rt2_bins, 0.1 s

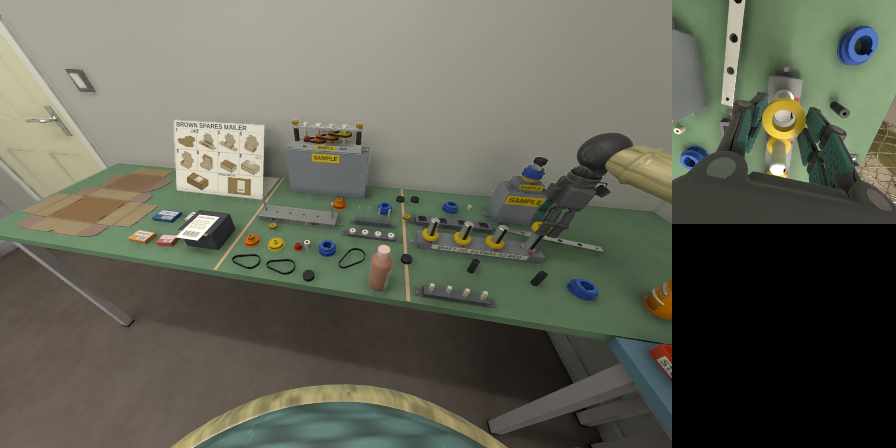R 623 -680 1003, 0 0 -100, -91 42 0, 51. Base. Camera 135 -16 1455, 76 -3 -65, -5 -100 -1

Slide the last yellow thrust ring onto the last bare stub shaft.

0 128 128 127 128 128 128 151 128 128 128
